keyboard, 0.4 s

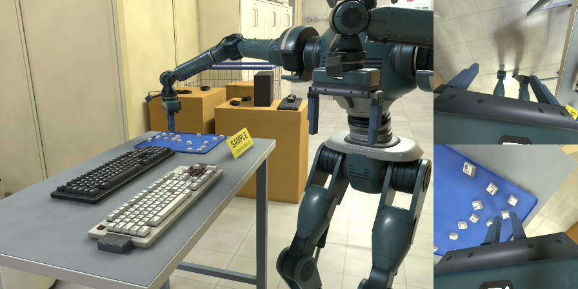R -203 382 1601, 0 100 0, -34 0 94, 23. L 233 191 725, 0 100 0, -72 0 70, 110. Base. Camera 419, -1 28 96, 100 3 0

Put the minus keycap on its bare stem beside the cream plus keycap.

R> f9 s1
